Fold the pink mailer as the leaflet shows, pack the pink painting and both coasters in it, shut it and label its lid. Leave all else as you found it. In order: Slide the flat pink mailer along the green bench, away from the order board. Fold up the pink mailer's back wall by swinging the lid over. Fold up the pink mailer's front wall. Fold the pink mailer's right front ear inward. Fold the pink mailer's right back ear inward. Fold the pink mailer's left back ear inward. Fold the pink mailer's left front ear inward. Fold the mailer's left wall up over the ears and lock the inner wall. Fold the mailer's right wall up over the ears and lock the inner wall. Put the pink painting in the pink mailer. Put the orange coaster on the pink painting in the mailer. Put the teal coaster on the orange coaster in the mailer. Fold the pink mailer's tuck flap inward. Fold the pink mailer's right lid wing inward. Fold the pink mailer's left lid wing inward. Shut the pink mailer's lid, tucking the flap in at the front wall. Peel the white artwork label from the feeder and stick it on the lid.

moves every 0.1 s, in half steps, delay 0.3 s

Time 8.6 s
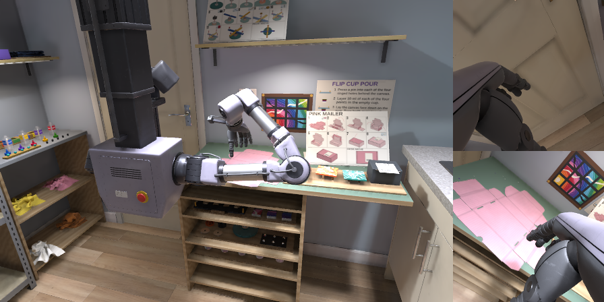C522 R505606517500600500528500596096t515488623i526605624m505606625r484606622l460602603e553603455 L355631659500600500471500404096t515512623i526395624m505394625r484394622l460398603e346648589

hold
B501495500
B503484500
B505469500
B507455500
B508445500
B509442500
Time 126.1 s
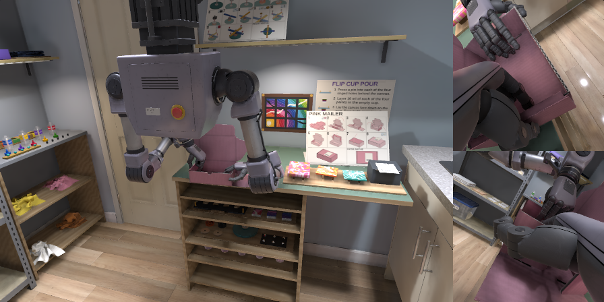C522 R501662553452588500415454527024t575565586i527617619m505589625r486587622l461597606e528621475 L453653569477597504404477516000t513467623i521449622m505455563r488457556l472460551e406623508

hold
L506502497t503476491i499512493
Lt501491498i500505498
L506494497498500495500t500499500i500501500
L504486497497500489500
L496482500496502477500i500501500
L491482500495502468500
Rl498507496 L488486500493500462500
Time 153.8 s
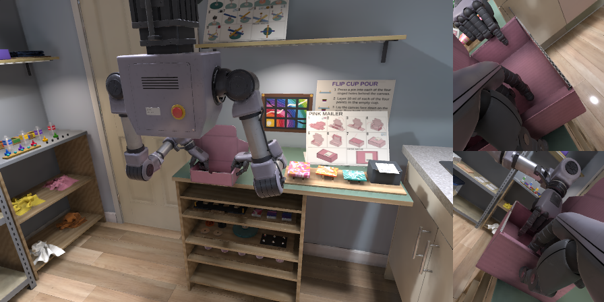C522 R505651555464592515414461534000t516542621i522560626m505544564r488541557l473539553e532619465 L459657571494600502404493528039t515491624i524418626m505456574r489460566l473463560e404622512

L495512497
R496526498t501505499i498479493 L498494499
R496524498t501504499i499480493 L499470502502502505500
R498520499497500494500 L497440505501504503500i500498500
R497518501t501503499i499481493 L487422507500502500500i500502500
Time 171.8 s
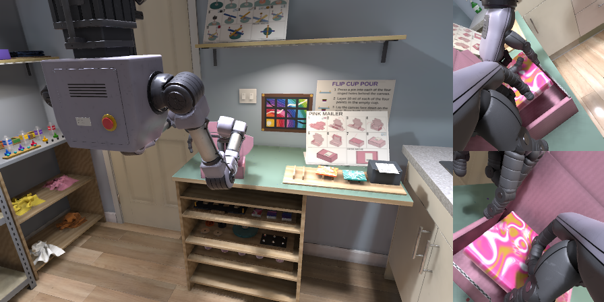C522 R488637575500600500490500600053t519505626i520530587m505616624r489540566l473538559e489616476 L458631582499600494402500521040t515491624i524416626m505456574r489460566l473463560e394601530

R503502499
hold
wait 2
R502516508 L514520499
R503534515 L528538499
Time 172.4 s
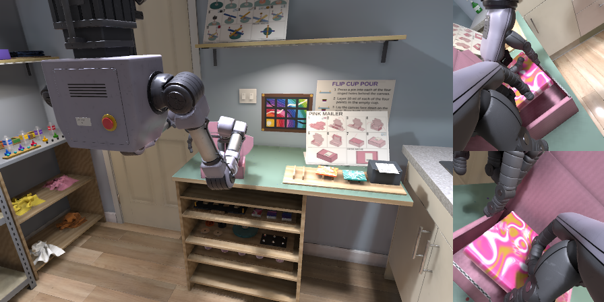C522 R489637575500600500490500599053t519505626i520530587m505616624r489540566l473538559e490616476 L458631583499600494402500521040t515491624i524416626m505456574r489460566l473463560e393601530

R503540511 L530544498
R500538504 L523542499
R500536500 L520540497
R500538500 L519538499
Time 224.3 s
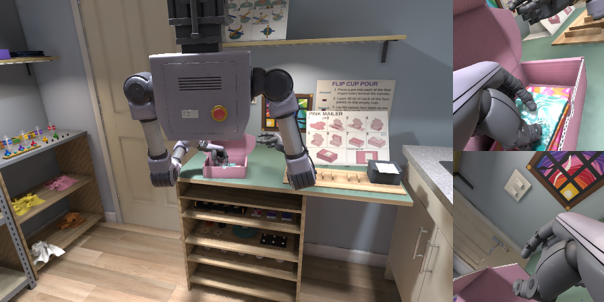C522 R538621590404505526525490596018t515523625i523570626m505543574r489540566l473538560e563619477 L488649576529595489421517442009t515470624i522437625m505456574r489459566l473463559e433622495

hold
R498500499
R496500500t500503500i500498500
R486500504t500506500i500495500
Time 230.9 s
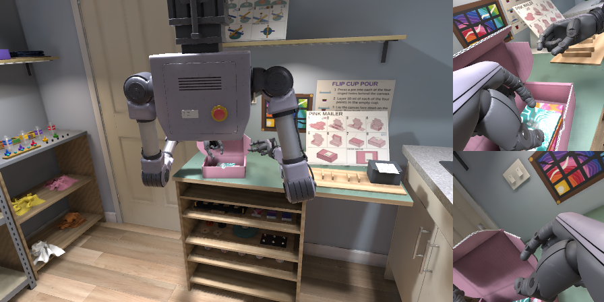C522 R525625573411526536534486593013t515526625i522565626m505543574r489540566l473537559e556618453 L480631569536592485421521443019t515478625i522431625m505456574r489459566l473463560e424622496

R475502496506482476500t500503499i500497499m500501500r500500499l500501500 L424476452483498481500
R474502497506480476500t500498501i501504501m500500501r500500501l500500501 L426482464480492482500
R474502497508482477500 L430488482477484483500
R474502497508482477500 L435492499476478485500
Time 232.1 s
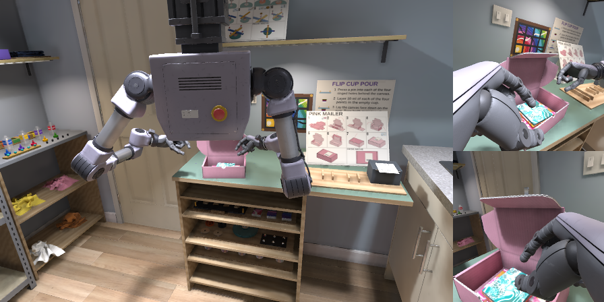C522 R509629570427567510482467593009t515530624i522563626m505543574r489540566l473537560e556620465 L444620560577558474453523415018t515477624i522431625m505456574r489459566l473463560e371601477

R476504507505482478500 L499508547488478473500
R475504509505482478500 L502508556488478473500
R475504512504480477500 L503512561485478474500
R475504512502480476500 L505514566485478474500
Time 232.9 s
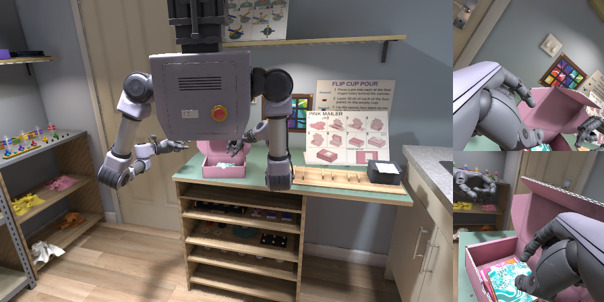C522 R499631573453588499447473580009t515530624i522563626m505543574r489540566l473537560e543622480 L445622583598518495492515401018t515477624i522431625m505456574r489459566l473463560e390614482

R486502508500488487500 L508510539490486485500
hold
hold
hold
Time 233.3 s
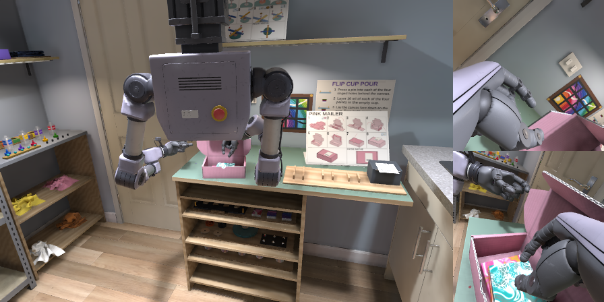C522 R495632576469595495433482572009t515530624i522563626m505543574r489540566l473537560e534622489 L447625597600500508508503400018t515477624i522431625m505456574r489459566l473463560e402619490

hold
hold
hold
hold
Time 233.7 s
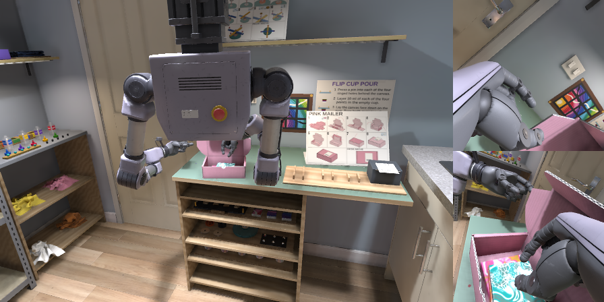C522 R495633576470595494432483572009t515530624i522563626m505543574r489540566l473537560e533621490 L447625598600500509509502400018t515477624i522431625m505456574r489459566l473463560e403619490

hold
R497528501 L513500500t500496500i500502500
R497556501500498500500 L526500503t500495500i500503500
R498568499 L530500503500498500500t500495500i500503500
R499560502 L529500505t500495500i500503500
R499548502 L530500503t500495500i500503500
R500534500 L529500502t500496500i500503500
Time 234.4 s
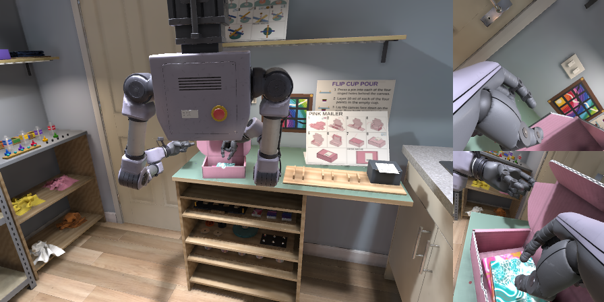C522 R494638576470595494432483571009t515530624i522563626m505543574r489540566l473537560e533622488 L450625598600500509509502400015t515474624i522432625m505456574r489459566l473463560e405620490

R500524500 L518500501t500496500i500504500
R500522500500498500500 Lt500496500
R499522497t498498500 Lt500496500i500504500
Lt500495500i500504500
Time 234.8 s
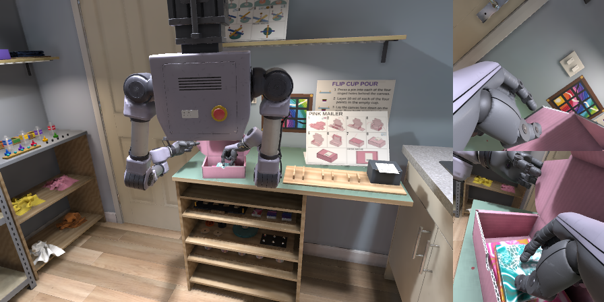C522 R494649576469595494432482571008t515530624i522563626m505543574r489540566l473537560e533622486 L456625599599500510510502401007t515468624i522436625m505456574r489459566l473463560e410621490

Rt495494502 L498500499t500495500i500504500
Rt495493502 L498500499500496500500t500495500i500504500
Rt494491503 L499500497501484498500t500495500i500504500
Rt493490503 L501500494501470498500t500498499i500504500
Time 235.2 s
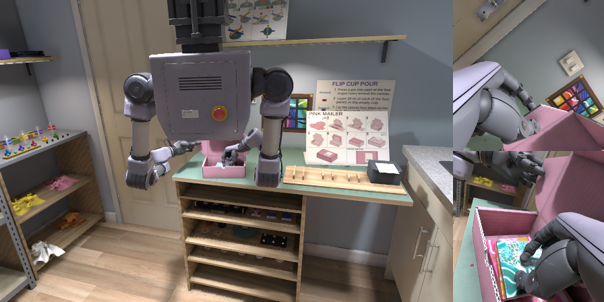C522 R495649576470595494431482570004t518534623i522563626m505543574r489540566l473537560e534622486 L457625599599500510510502401000t515463625i522441625m505456574r489459566l473463560e411621490

L502500488500462500500t500497499i500501500
Rt493488502 L502500483500464500500t501486495i499512495m500500498r500500499l500499499
Rt492487502 L503500481501470498500t503475489i498523488m500500497r500500497l500500497
Rt492486502 L503500481501478498500t505468484i498530482m500500497
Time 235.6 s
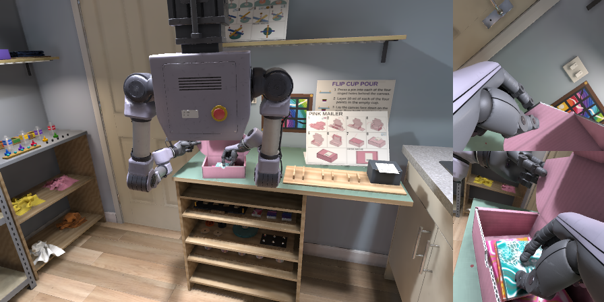C522 R494649576469595494431482570004t518534623i522563626m505543574r489540566l473537560e533622486 L457625599598499521521502402000t515460625i521444626m505456574r489459566l473463560e414622485

Rt492485502 L505500482500488500500t505470484m500500497r500500497l500500498
Rt492484502 L507500483m500500497r500500497l500500498
Rt492483503 L509500484500502500500t506471485i498530482m500500497l500500498
L511500483500504500500m500500497r500500497l500500498
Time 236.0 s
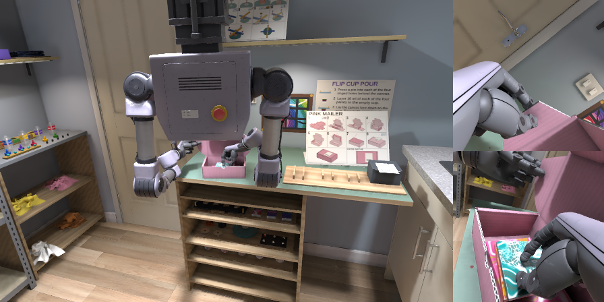C522 R494649576469595494431482570004t516534623i522563626m505543574r489540566l473537560e533622486 L457625596590499543543502410000t514457624i521445625m505456572r489459564l473463557e424622474

Rt493483503 L515498485500506500500
Rt494482502 L517498486m500500497r500499497l500499498
L512496491503504499500
Lm500500497r500499498l500499498
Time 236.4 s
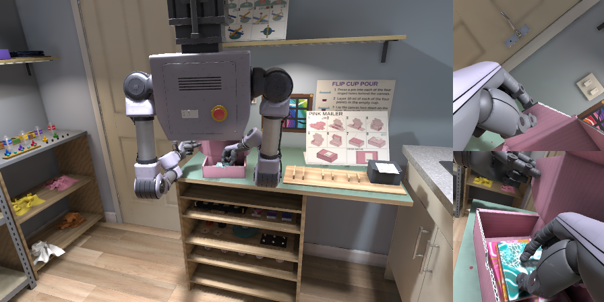C522 R494649577469595494431482570005t514533624i522563626m505543574r489540566l473537560e533622486 L458625593590499543543502410000t513455623i521445625m505456568r489459560l473463555e425621471

Rt496485501
Rt497486501
L506496497502502501500t506478490i498523488m500499499r500499499l500499499
Rt497487501 L507498490500506504500t502492497i499508497m500499500r500499500l500499500
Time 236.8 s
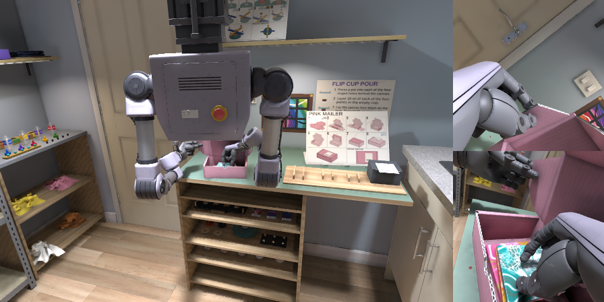C522 R494648577470595494431482571010t513528625i522563626m505543574r489540566l473537560e533622487 L460625591591499542542501409000t513456623i521445625m505456565r488458557l473462553e426621470

Rt498488501 L511502483499508506500t500501500i500499500m500500501r500500501l500500501
L513502480500506504500r500501501l500501501
Rt498490502 L519502478t500501500
Rt498491502 L522502480t500501500i500501500
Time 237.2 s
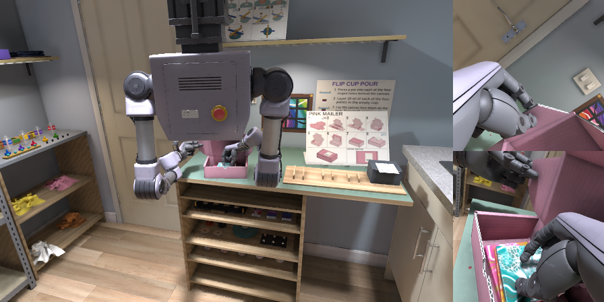C522 R494648577470595494431483570012t513526624i522563626m505543574r489540566l473537560e533622487 L460625590592501540540502408000t513456623i521444625m505455563r488457556l472460552e425621470

Rt498491502 L523502483t500503499i500499499
Rt499491502 L522502485t500509499i500495499m500501503r500501502l500500502
Rt499491502 L524502486t501514499i501490499m500501506r500501505l500501504
Rt499492502 L522502489499502502500t502517500i501487500m500500506r500501506l500501505
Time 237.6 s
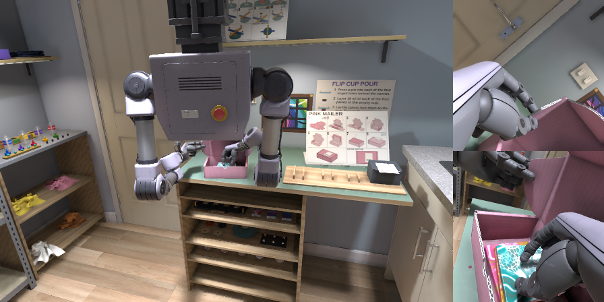C522 R494648577470595494431483570011t514527625i522563626m505543574r489540566l473537560e533622487 L463626587592502539539502408000t513460624i521441626m505456564r488458557l473461552e427620467

L519502490t502513501i502485500m500500506r500501506l500501504
L514504492t501510501i502484499l500500503
Rt499492501 L507504490t500509501i501484499m500500503
Rt499492501 L495504493t500510501i502485499r500500501
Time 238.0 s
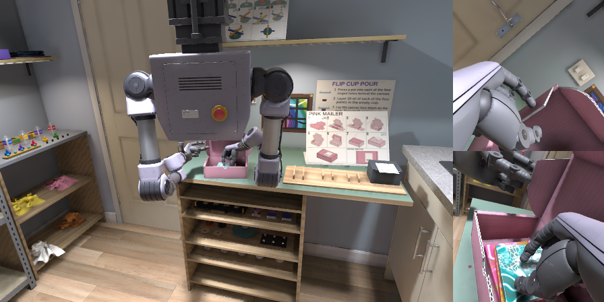C522 R495648577470595494431483570010t515528625i522563626m505543574r489540566l473537560e533622487 L468626585592502538538502408018t514475623i523428625m505457570r489460563l473462557e431620465

L482504495t500511500i501486499
Rt499493501 L470502504t500509500i501489499
L464502512
Rt499493501 L457500516i499504502
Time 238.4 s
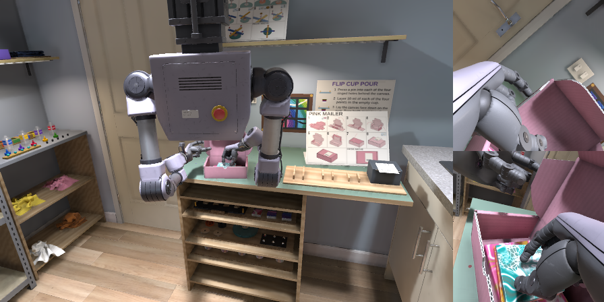C522 R495648577470595494431483570010t515528625i522563626m505543574r489540566l473537560e533622487 L468626583592503538538502408040t515487625i525408624m505457574r489460566l473462559e432619463

L452500513i499510503
Rt498493501 L444500499i499511502
L443500487i499507501
L465500485
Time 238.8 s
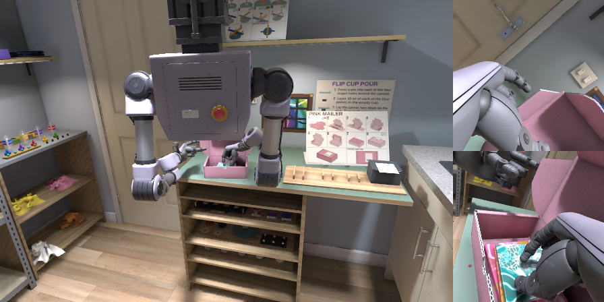C522 R495649577470595494431483570010t515528625i522563626m505543574r489540566l473537560e533622487 L460626586593503538538502407050t515495625i525403624m505457574r489460566l473462559e425620466

Rt499494501 L488500493
Li500501500
hold
hold
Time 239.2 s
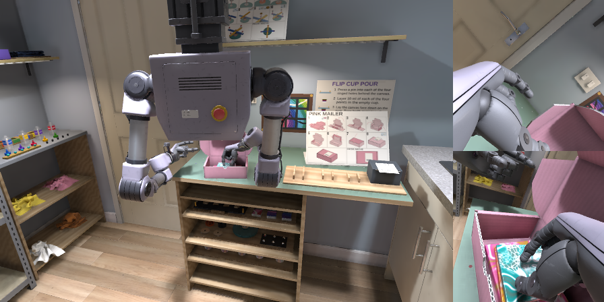C522 R495649577470595494431483570010t514528624i522563626m505543574r489540566l473537560e533622487 L451626585593503538538502407045t515495625i524412626m505457574r489460566l473462559e414619465

hold
L497500496
Rt499494501
Rt499495501 L497502496
hold
Rt499495502
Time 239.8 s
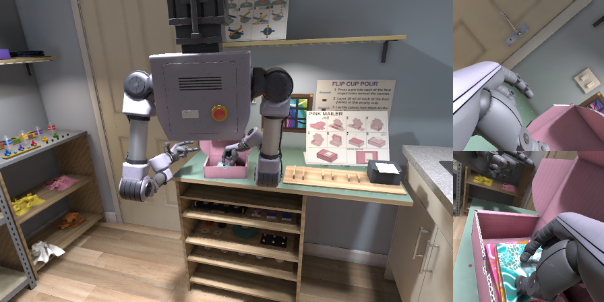C522 R495649577470595494431483570010t515529624i522563626m505543574r489540566l473537560e533622487 L451626585593503538538502407045t515495625i524413626m505457574r489460566l473462559e414619465

hold
R495514493t499490502i500505500 L498494499504504505500
R495502493t499485501i501509500 L499484502513510514500
R494486494t500479501i501511500 L502476505520514522500
R497470496t500476500i501511500 L503474506522516526500
R500456500t501487499i501511500 L505474507522516526500
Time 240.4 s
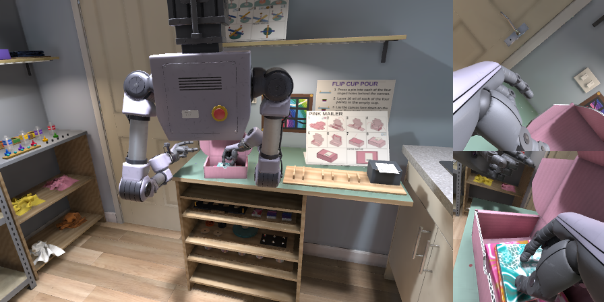C522 R495649577470595494431483570009t515529624i522564626m505543574r489540566l473537560e533622487 L451626585593503537537504407045t515495625i524413626m505457574r489460566l473462559e414619465

R502446501t500495499i501511500 L504474509522516526500
R510446499502500501500i501509500 L503474506522516523500
R523450496504502505500 L505474507523516524500
R536458492507502508500 L505476507523514524500
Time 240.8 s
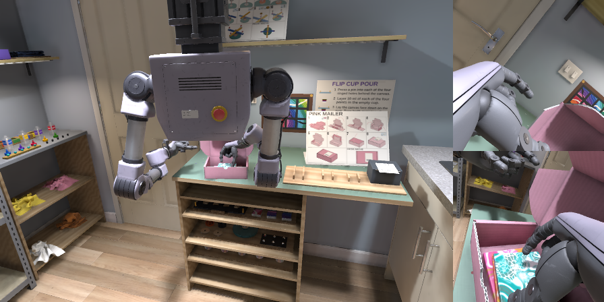C522 R494643576470595494431483570040t515505625i523579626m505543574r489540566l473537560e533622487 L452620585595515528524524406045t515495625i524413626m505457574r489460566l473462559e407619470

R548466487509502509500 L507478508522514523500
R553472486509502509500 L507480508523516521500
R555472487510500507500 L507480508524516522500
R554470488511500508500 L509480509524516522500
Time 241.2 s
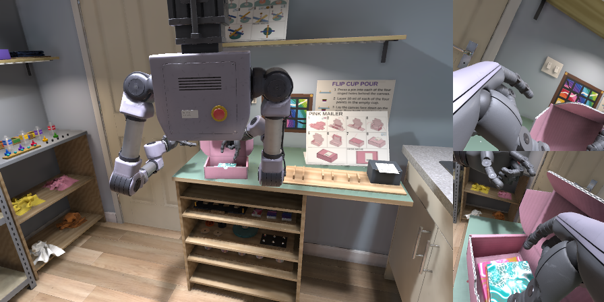C522 R498632575467594497432478570045t515505624i524587626m505543574r489540566l473537560e539622488 L453615587594528521507543410045t515495625i524413626m505457574r489460566l473462559e401618477

R553470490511500508500 L509480509523516524500
R554470493511500506500 L509480509523516524500
R553468495512498502500 L509482509524514522500
R552466496513496500500 L509484509524514522500
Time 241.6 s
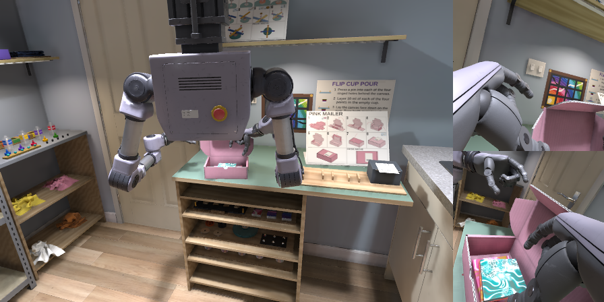C522 R510625572461592505435469569046t515505624i524587626m505543574r489540566l473537560e555621484 L454612588590541516489557419045t515495625i524413626m505457574r489460566l473462559e398618485

R550464500515496501500 L510486510524516522500
R544462508517496502500 L512486511523516521500
R539462512518494501500 L512488511523516524500
R529464518520492502500 L513490509523516524500
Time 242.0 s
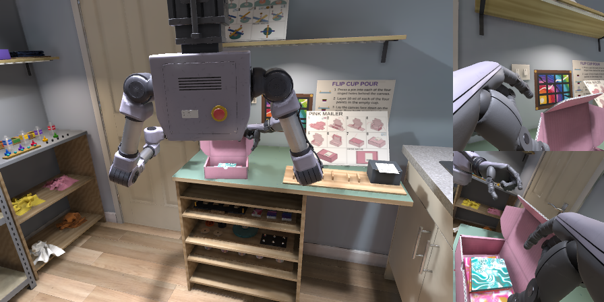C522 R521618571459590512434461565046t515505624i524587626m505543574r489540566l473537560e572616481 L456608590583553515470567432045t515495625i524413626m505457574r489460566l473462559e396616493

R518468526522492505500 L515490510524516522500
R504476530521494507500 L517492511523516521500
R493484535521494507500 L517494511524516522500
R483490543520492504500 L520498513524516522500
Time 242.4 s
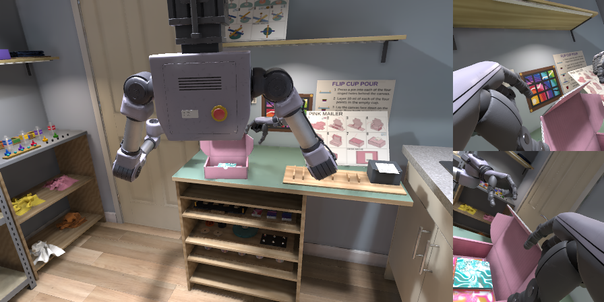C522 R529610574457587522432452556046t515505624i524587626m505543574r489540566l473537560e583610481 L458606593575564516450571449045t515495625i524413626m505457574r489460566l473462559e396615501

R477498547519490503500 L523500512523516521500
R470504547518488501500 L526502512523518521500
R465508547517488498500 L526504512522518523500
R473506538512490495500 L520504509517514519500
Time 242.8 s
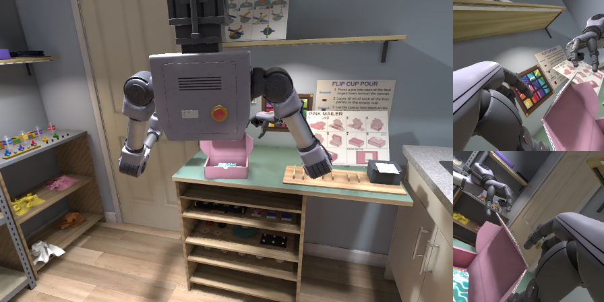C522 R528605582452581533432441544046t515505624i524587626m505543574r489540566l473537560e578612487 L462605595566572520434568469045t515495625i524413626m505457574r489460566l473462559e400615509

R487504520
R498502504 L502500501502502501500
hold
hold
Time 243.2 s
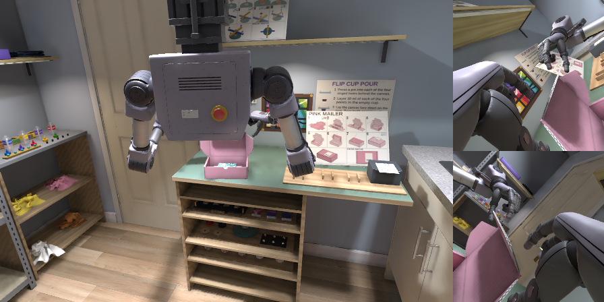C522 R522606592449577538428437531046t515505624i524587626m505543574r489540566l473537560e567615497 L466606598557579524421561488045t515495625i524413626m505457574r489460566l473462559e406614516

hold
hold
L502500501
R502500501
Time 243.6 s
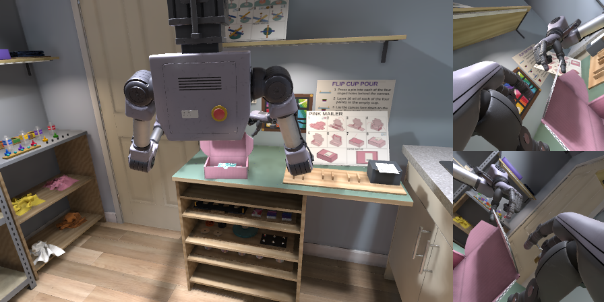C522 R522606593449578538428438530046t515505624i524587626m505543574r489540566l473537560e566615498 L467606598557579524421560489045t515495625i524413626m505457574r489460566l473462559e406614517

hold
hold
hold
R497512496501494503500 L506512497500506500500
R497524494501488503500 L510524494500512500500
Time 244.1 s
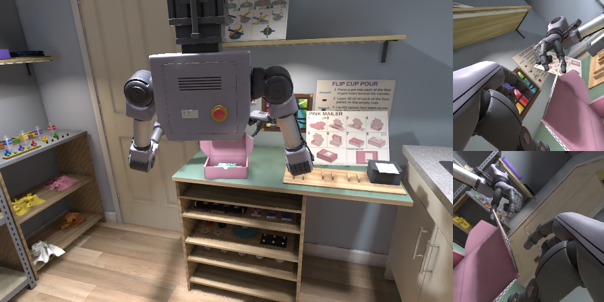C522 R522606593449578538428438530046t515505624i524587626m505543574r489540566l473537560e566615498 L467606598557579524421560489045t515495625i524413626m505457574r489460566l473462559e406614517

R495530493503486504500 L514528492501512498500
R495528493503484504500 L510526490502510496500
R497528489506488506500 L506528485503504490500
R497524485509494509500 L502526483505498487500
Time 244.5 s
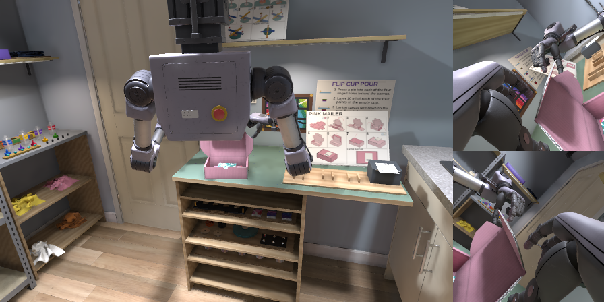C522 R521610592446577535427437526046t515505624i524587626m505543574r489540566l473537560e565615498 L468609597558579521421560493045t515495625i524413626m505457574r489460566l473462559e408615517

R496522477509506516500 L501522478506490481500
R493520476510518524500i500498500 L500518475504482475500t501498500i500503500
R491520475508520527500t501500500 L501518473505478471500t501494500i500507500m500500498r500499498l500500499
R492520477509516530500i500497500 L503518474506480469500m500500497r500500497l500500497
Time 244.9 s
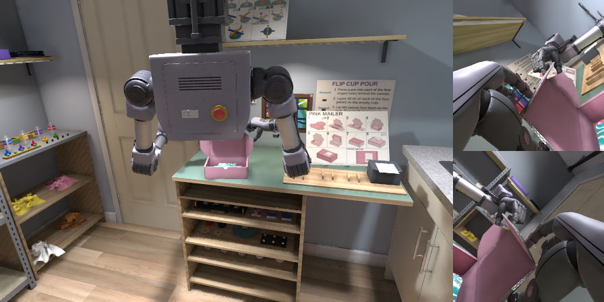C522 R520614589439571536430431518046t514505624i524589625m505543574r489540566l473537560e563616497 L470614594564573523426567496045t514495625i524412626m505457574r489460566l473462559e410617513

R493522480511508531500 L505520478505488466500t501495500i500508500m500500497r500500497
R493524480508500532500 L505524478503498465500m500500497r500500497l500500498
R491522484507488529500t502497501 L505524482502508467500m500500497r500500497l500500498
R492520486505478523500i500497501 L506522485501518473500t500502500i499504500m500500497r500499498l500499498
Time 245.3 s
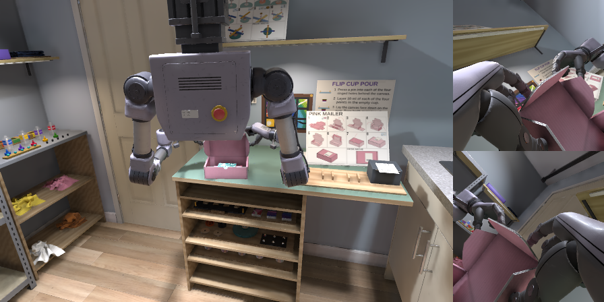C522 R519617585431555548447417519043t514507624i524588625m505543574r489540566l473537560e559620484 L470616589574557534442581490038t515489624i524415626m505457572r489460563l473462557e411620498

R494516490505472512500t502496501 L506518489504528484500t501504500m500500499l500499499
R495514488505468503500t502495500 L504516489507532492500i500503500m500500501r500500501l500500501
R495514484508468498500i500499500 L501514485507534499500t501505501i500502500m500500502r500500502
R495516479512470495500t501501500i500495500m500500499r500500499l500500499 L501514482510532503500m500500502r500500502l500500502
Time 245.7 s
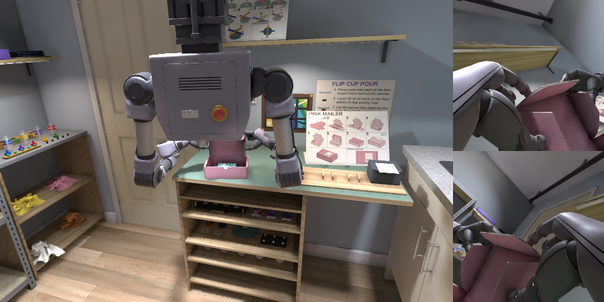C522 R517620581418538542463408510042t515508625i524587626m505543574r489540566l473537560e553621484 L472620585588539528460592495034t514485624i524415626m505457568r489459560l473462555e417622495

R496518477515478494500t501504500i500494500m500500497r500500497l500500498 L501516478516524504500m500500502r500500502
R497518476517484493500l500500497 L500518475520518504500t501504500i500501500m500500502l500500502
R495520472519486490500t501504500i500494500m500500497r500500497 L501522473522514505500r500501502
R495520477521488491500m500500497r500500497l500500497 L500522475522514505500m500500501
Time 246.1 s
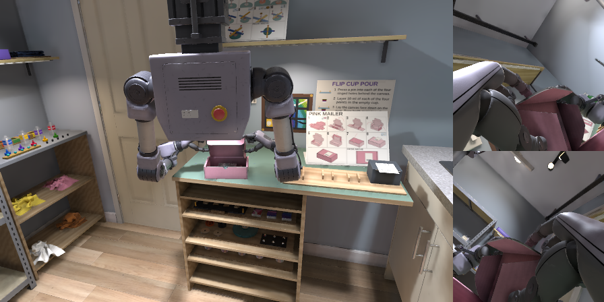C522 R516622577411537526460408494041t514508625i524586626m505543573r489540565l473537559e554620493 L472622581592537511462592511036t514487625i524416626m505457570r489459562l473462556e418620505

R497522480520486493500m500500497 L502524476522514505500m500500501
R496522482518486492500t502502500i500497500m500500497r500501498l500501498 L500524479522514505500t501505500i500497500
R497514489512490495500t502501500i500498500 L502516488514510503500
R498506495t502501500i500499500m500501500r500501500l500501500
